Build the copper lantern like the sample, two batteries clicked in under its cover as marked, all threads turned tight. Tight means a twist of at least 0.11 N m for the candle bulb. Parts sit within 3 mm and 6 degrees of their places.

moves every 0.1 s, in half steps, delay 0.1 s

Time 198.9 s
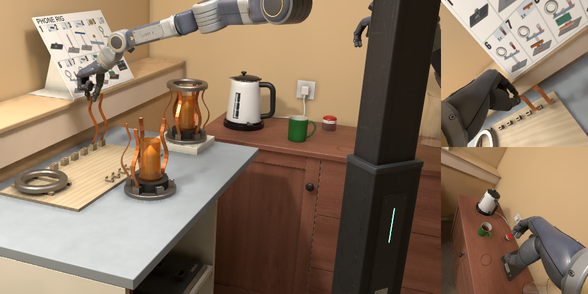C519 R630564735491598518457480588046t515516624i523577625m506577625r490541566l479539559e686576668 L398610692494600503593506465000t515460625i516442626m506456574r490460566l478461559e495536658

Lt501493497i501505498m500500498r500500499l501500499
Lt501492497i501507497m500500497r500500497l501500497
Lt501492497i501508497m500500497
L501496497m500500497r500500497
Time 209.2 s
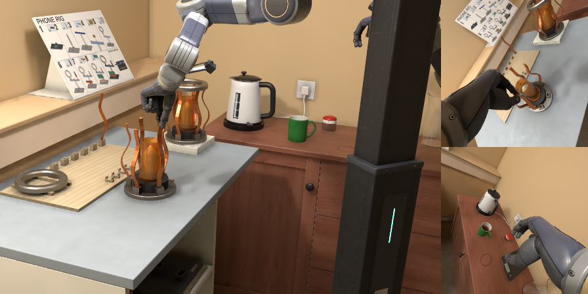C519 R630564735491598518457480588046t515516624i523577625m506577625r490541566l479539559e686576668 L466603602496600503555505416000t515458625i516444625m507456565r490458557l478459552e484534647

Le500496500
L503502497
hold
L503502497
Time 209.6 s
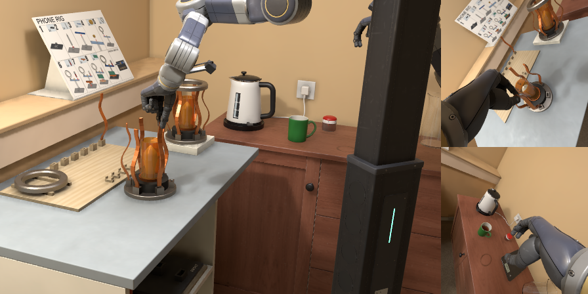C519 R630564735491598518457480588046t515516624i523577625m506577625r490541566l479539559e686576668 L466603602496600503555505416000t515458625i516444625m507456565r490458557l478459552e484534647

L503504497
L501506497
L501506497
L500508500
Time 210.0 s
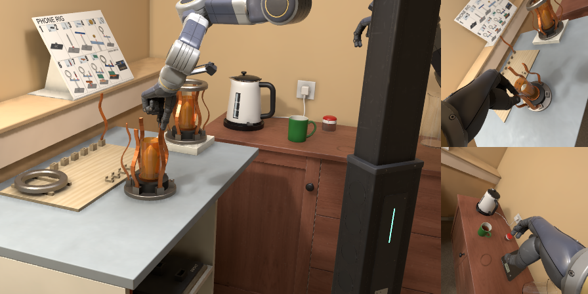C519 R630564735491598518457480588046t515516624i523577625m506577625r490541566l479539559e686576668 L466604602496600503555505416000t515458625i516444625m507456565r490458557l478459552e484534646

L498512501
L498514501
L497514499
L499514498e497498497
